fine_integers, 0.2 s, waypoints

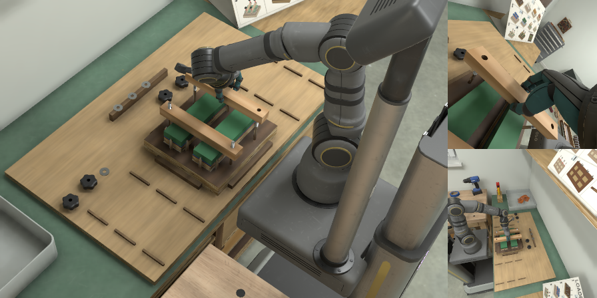R 365 -21 152, 0 -2 -100, 2 -100 2, 26, tips 13 20 104, 17 59 105, 4 59 105. Base. Camera -244 928 1326, 34 -53 -78, -80 -59 6
36490,-2067,15231,31246,301,-14,2559,1315,2042,10447,1735,5866,10517,376,5855,10509,0,0,0

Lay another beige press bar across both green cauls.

36466,-2095,14850,31246,298,-9,1103,1331,3095,10224,1790,5370,10366,332,5457,10396,3,1,0
